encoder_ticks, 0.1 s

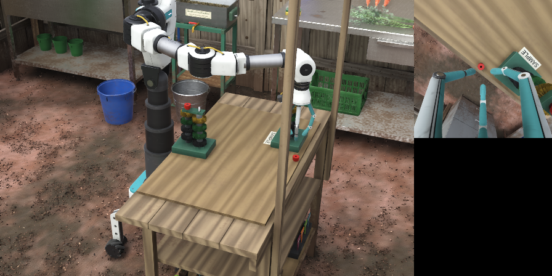R joints 87 27 -85 59 86 -91 -68, 737 -245 129, -1 1 -100, -17 98 1, 43, tips 0 -27 200, 24 14 200, -24 14 200. Torso joints 413. Base. Camera 1195 -2225 1290, -34 79 -51, 92 39 0
3036,2356,1080,2724,3022,1014,1275,43,0,-27,200,24,14,200,-24,14,200,413,0,0,2048

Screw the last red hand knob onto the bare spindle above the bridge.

3000,2337,1054,2677,3011,1070,1162,43,0,-27,200,24,14,200,-25,14,200,413,0,0,2048
